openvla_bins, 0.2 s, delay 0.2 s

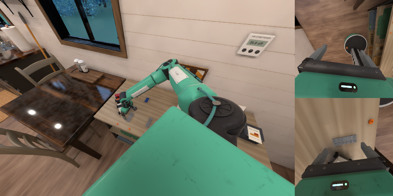R -163 134 862, 0 65 76, -41 70 -59, 110. L -502 279 149, 0 66 75, 70 -54 48, 110. Base. Head -46 49. Camera 797, 0 -66 -75

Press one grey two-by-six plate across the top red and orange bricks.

128 128 128 128 128 128 255 128 128 128 128 128 128 255 128 128 128 128 128
